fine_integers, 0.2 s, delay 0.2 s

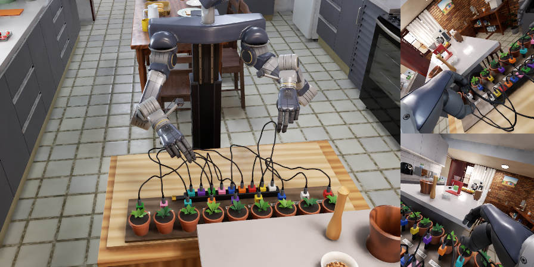R 704 -139 266, 35 49 -80, 87 15 47, 26, tips 15 27 124, 24 67 125, 6 68 125, -10 40 66, -21 39 60. L 599 206 299, 14 -6 -99, -97 17 -14, 33, tips 15 -23 124, 24 -71 126, 7 -71 125, -10 -40 66, -21 -39 60. Base. Camera 1816 -194 1125, -82 7 -56, 9 100 -2
70369,-13870,26582,-17896,-23664,-9827,2567,1500,2666,12403,2383,6715,12545,637,6751,12507,-986,4027,6597,-2129,3903,5953,59908,20555,29851,-19717,23513,-2031,3302,1461,-2294,12421,2368,-7077,12553,653,-7115,12545,-1000,-3987,6602,-2111,-3944,5953,0,0,0

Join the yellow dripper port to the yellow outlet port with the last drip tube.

68495,-14000,28215,-18149,-23693,-9347,3229,1500,2266,12403,2383,7015,12545,637,7051,12507,-995,4035,6577,-2063,3897,5878,58903,21477,30391,-19646,23536,-2027,3490,1461,-2194,12421,2367,-7130,12552,651,-7169,12544,-1004,-3991,6609,-2170,-3917,5963,-4,11,2
